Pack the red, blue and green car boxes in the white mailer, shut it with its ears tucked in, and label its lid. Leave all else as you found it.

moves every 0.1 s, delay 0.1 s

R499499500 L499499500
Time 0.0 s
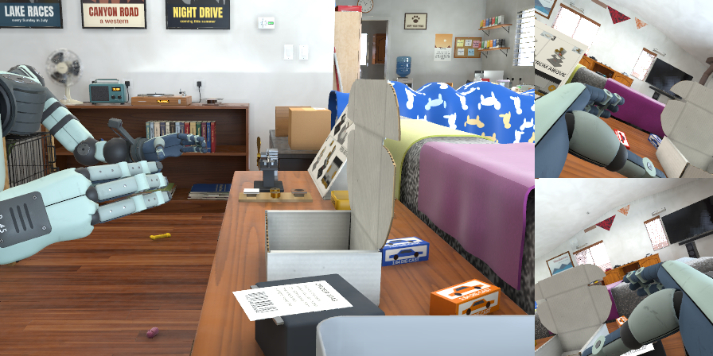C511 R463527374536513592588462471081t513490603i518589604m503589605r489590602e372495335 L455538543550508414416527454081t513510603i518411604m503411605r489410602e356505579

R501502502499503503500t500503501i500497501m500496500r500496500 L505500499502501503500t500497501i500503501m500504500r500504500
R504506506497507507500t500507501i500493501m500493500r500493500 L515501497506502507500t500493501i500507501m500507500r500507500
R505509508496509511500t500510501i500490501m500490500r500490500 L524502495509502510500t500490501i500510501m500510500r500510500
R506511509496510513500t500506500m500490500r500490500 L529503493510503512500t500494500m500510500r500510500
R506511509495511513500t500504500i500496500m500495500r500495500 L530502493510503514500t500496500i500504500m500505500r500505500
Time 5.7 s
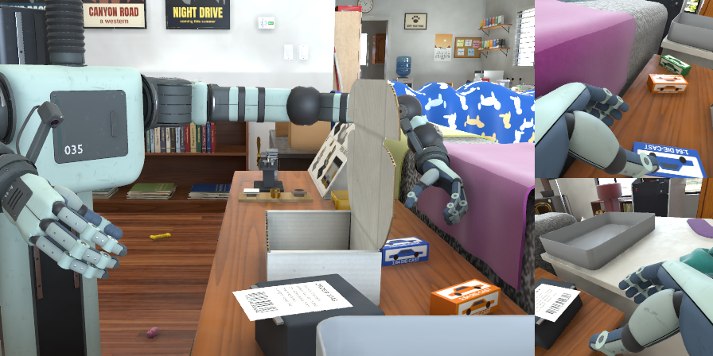C511 R459543386579557521526500403060t513503605i518576606m503575605r490576602e370463411 L573556479440560447430493571060t513497605i518424606m503425605r490424602e522514550

L494497496505514488500
L491498499506513489500
L488497500506513488500
L487496500505513488500
L488497500505512489500
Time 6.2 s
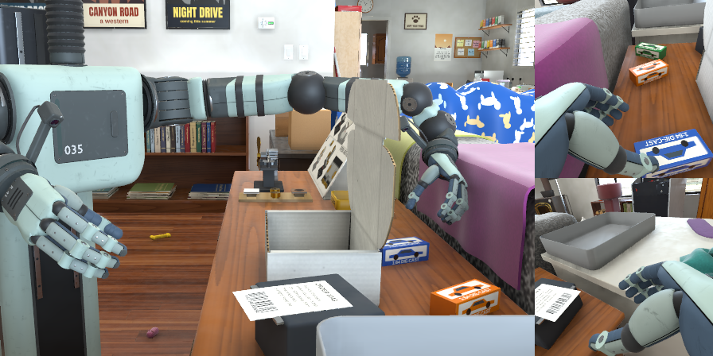C511 R459543386579557522526500403060t513503605i518576606m503575605r490576602e370463411 L570555477445577469450499587060t513497605i518424606m503425605r490424602e522507541

L489497500504511490500
L491498500503509492500
hold
hold
hold
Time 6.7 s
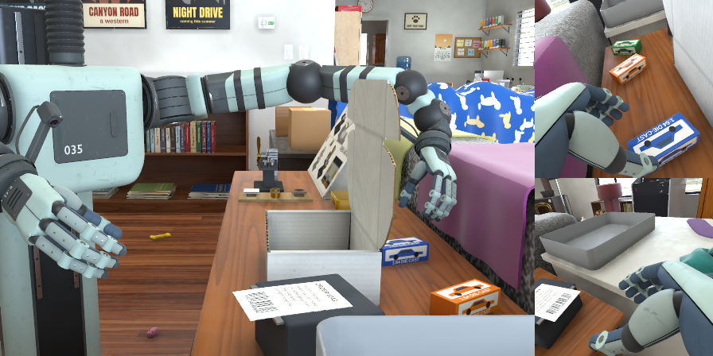C511 R459543386579557522526500403060t513503605i518576606m503575605r490576602e370463411 L566554478454587483466500594060t513497605i518424606m503425605r490424602e522502543

hold
L498499501500500499500
hold
L499498500500500500500
hold
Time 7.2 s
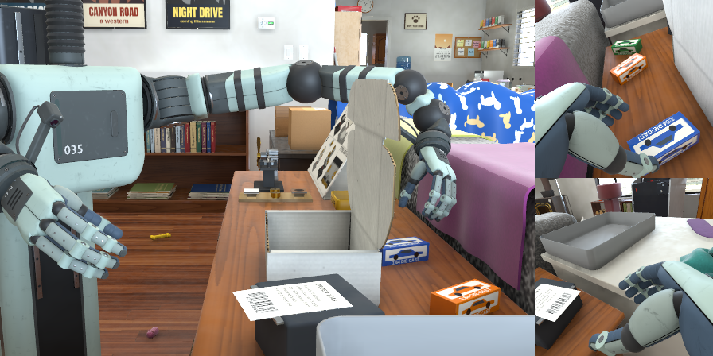C511 R459543386579557522526500403060t513503605i518576606m503575605r490576602e370463411 L566554478455588483466500594060t513497605i518424606m503425605r490424602e522502543

hold
hold
L493507497
L488515493
L487521493
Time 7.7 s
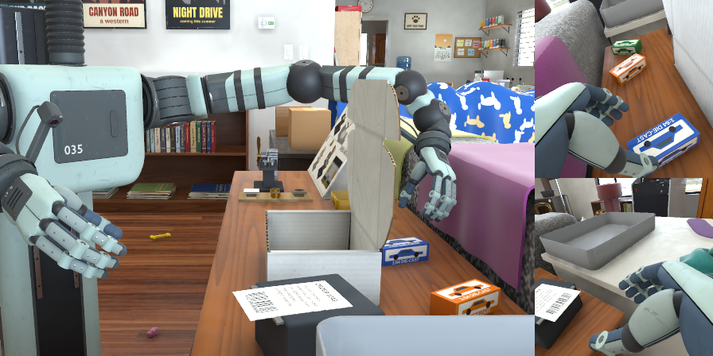C511 R459543386579557522526500403060t513503605i518576606m503575605r490576602e370463411 L565556477454587484466500594060t513497605i518424606m503425605r490424602e522503544

L487524494500501499500
L489524495
L491520497500500500500
L492517498
L493512499
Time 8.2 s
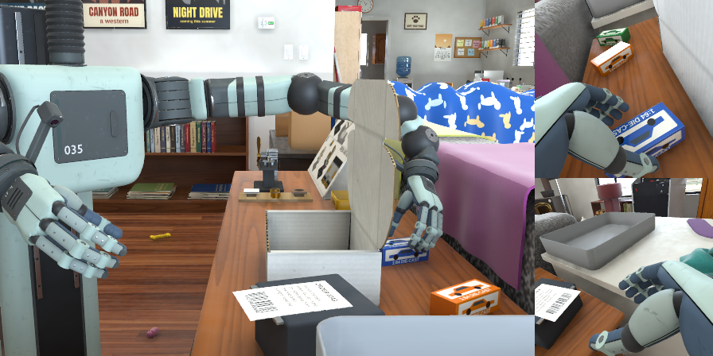C511 R459543386579557522526500403060t513503605i518576606m503575605r490576602e370463411 L560568474454588484467500594060t513497605i518424606m503425605r490424602e522509548

L495506500
hold
L499500500
Lm500502500r500502500
Lt500497500i500504500m500505500r500505500
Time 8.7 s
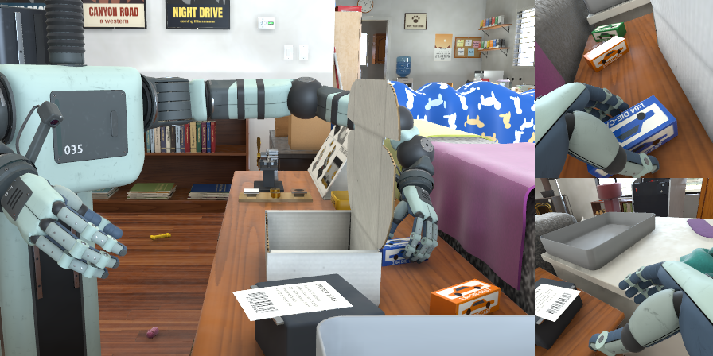C511 R459543386579557522526500403060t513503605i518576606m503575605r490576602e370463411 L558572474455588484467500594060t513497605i518424606m503425605r490424602e522511549

Lt500493500i500507500m500508500r500508500
Lt500490500i500510500m500510500r500510500
Lt500490500i500511500m500511500r500511500
Lt500491500i500507500m500505500r500505500
Lt500502500i500505500m500501500r500504500
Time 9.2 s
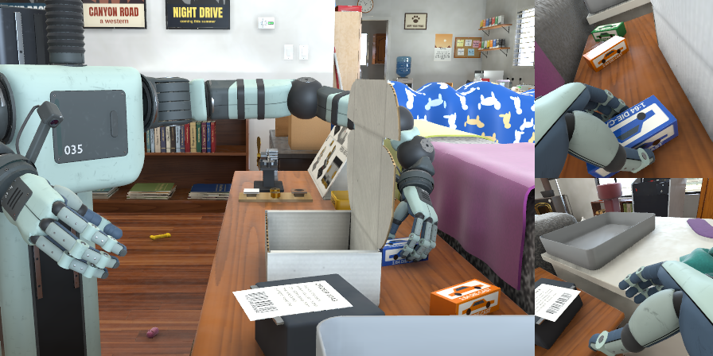C511 R459543386579557522526500403060t513503605i518576606m503575605r490576602e370463411 L558572474454588484467500594041t513488605i518434606m503435605r490435602e522511549

Lt500498499i500503499m500501499r500501500
Lt500489498i500507499m500504499
Lt501480496i500509498m500506499r500502500
Lt501479496i500510498m500506499r500503499
Lt501479496i499512498m500508499
Lt501479496i499513497m500508498
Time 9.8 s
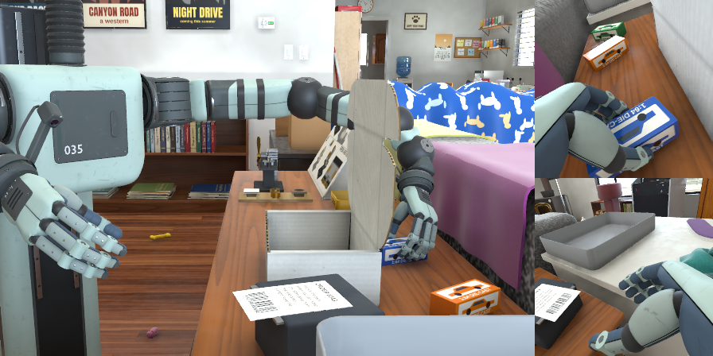C511 R459543386579557522526500403060t513503605i518576606m503575605r490576602e370463411 L558572474454588484467500594037t513487604i518438605m503438605r489438602e522511549

hold
hold
L499489501
L499478503
L499472513500500499500
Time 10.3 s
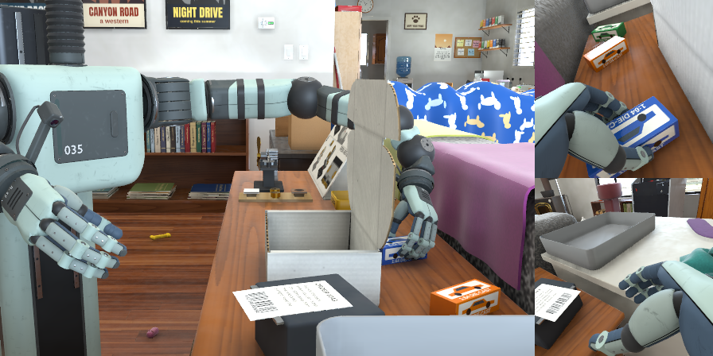C511 R459543386579557522526500403060t513503605i518576606m503575605r490576602e370463411 L558570474454588484467500594036t513488604i517439605m503439605r489439602e522510549

L500471526501500499500e497488516
L501474537502499498500e494490521
L502478543502499498500
L501479546502500498500
L500479545502500498500
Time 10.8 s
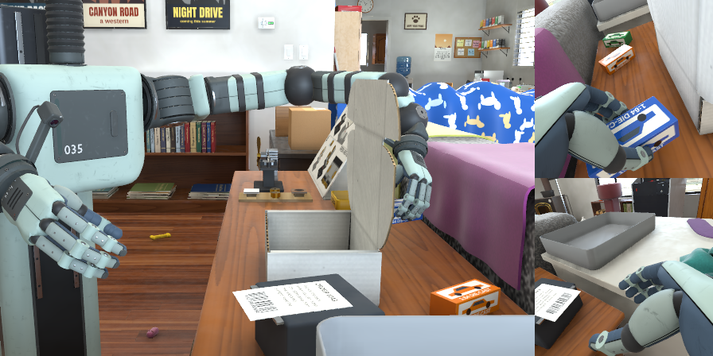C511 R459543386579557522526500404060t513503605i518576606m503575605r490576602e370463411 L560557490457589485465499594036t513488604i517439605m503439605r489439602e520504561

L493479543502498500500
L483479539502496503500
L469482526501493506500
L457485512500490510500
L451489503499489512500
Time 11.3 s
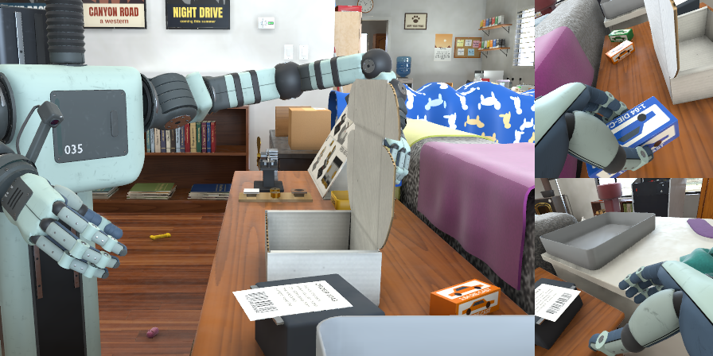C511 R459543386579557522526500404060t513503605i518576606m503575605r490576602e370463411 L553546511456588485459495591036t513488604i517439605m503439605r489439602e512503578

L450491497499489512500
L450492495499489513500
L451492493498488512500t500478496i500511498
L456494487499487510500
L463496479500486507500
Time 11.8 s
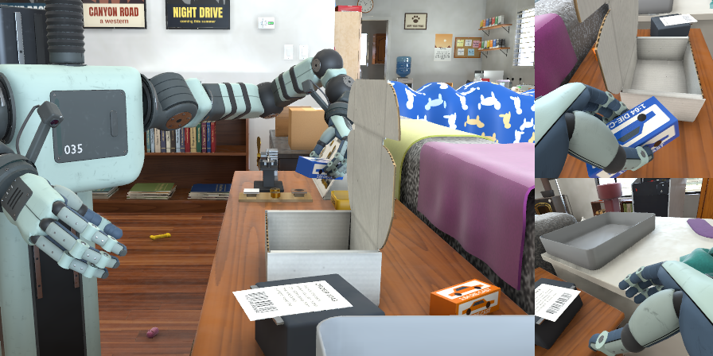C511 R459543386579557522526500403060t513503605i518576606m503575605r490576602e370463411 L526541510442577472442486580036t513487604i517439605m503439605r489439602e501516594

L474499470501484503500
L484502464502483500500
L493503460502484497500
L498504459503484495500
L500505458503484495500
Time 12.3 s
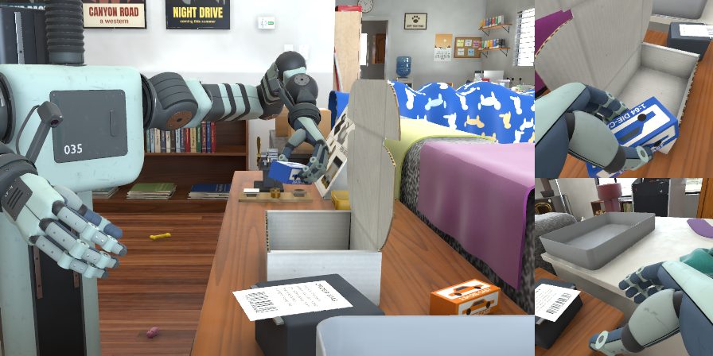C511 R459543386579557521526500403060t513503605i518576606m503575605r490576602e370463411 L514541493451576457421483559036t513487605i517438606m503439605r489439602e503514593

L500505457503483494500
L500506458504483494500e527461442
L501506458504484494500
L501505457503484494500
L501505457503483493500
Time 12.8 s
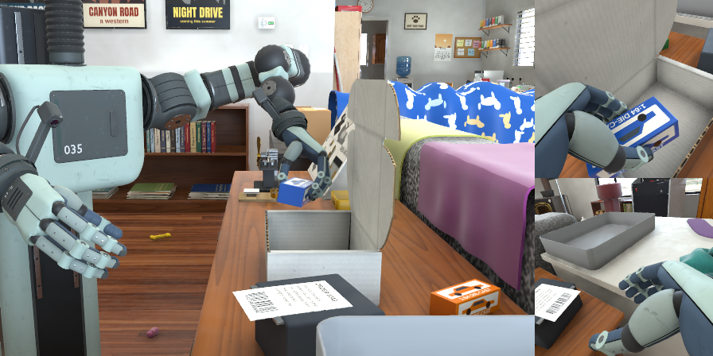C511 R459543386579557521526500403060t513503605i518576606m503575605r490576602e370463411 L515545469474583450406489531036t513487605i517438606m503439605r489439602e516493565

L501505458504483494500e492467415
L501504460504485494500t499479495e479468420
L500502468502488495500e474474438
L500501479501491496500e478483458
L501500490e487492477
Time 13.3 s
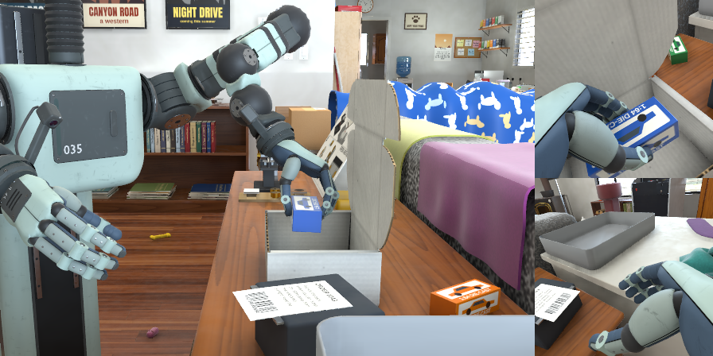C511 R459543386579557522526500403060t513503605i518576606m503575605r490576602e370463411 L516548446497587451400498504036t512487605i517438605m503439605r489438602e510475523

hold
hold
L499500502500500500500
hold
hold
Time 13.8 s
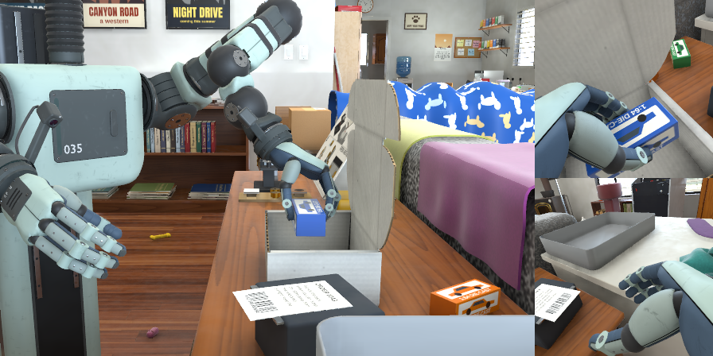C511 R459543386579557522526500403060t513503605i518576606m503575605r490576602e370463411 L516548443500587451400500499036t512487604i517439605m503439605r489438602e506473518

L498506498
L497514496500501500500
L498523497
L499529500500501500500
L500529502
